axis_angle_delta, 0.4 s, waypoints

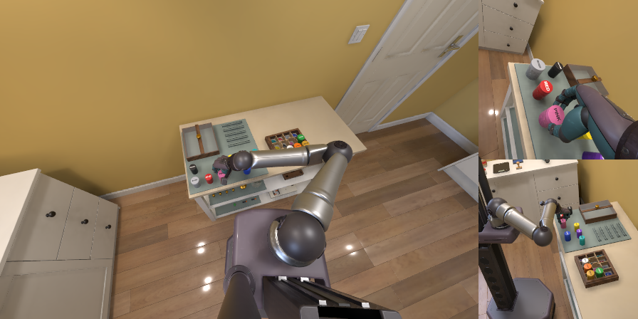R 371 262 65, 0 0 -100, 47 88 0, 33, tips 15 23 124, 24 71 125, 5 70 125, -10 40 63, -21 39 56. Base. Camera 10 157 812, 51 2 -86, 4 -100 0

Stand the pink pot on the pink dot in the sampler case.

position: 0.8 -1.3 6.6; rotation: 0.15 -0.99 0.08 0.1; gripper: 1.8; thumb: 0.5 4.2 -1.8; index: -0.3 -2.3 -0.8; middle: 0.0 -2.2 -0.9; ring: 0.0 0.0 -0.4; little: 0.0 0.0 -0.3
base: 0.0 0.0 0.0
